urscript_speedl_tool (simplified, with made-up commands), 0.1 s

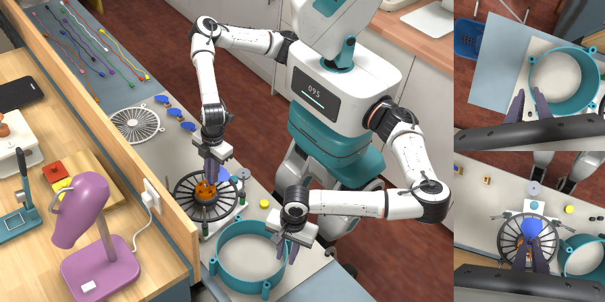R -41 1132 966, -3 100 -3, 72 0 -69, 12. L 174 1153 691, 0 100 0, -89 0 45, 26. Base. Camera 1272, 0 72 69, 100 -1 0

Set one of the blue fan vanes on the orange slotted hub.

right: speedl(in_tool([0.001, 0.001, 0.044, 0.00, 0.00, 0.00]), a=5)
right: rq_move(255)
left: speedl(in_tool([0.000, 0.000, 0.000, 0.00, 0.00, 0.00]), a=5)
left: rq_move(204)
set_base([0.000, 0.000, 0.00])
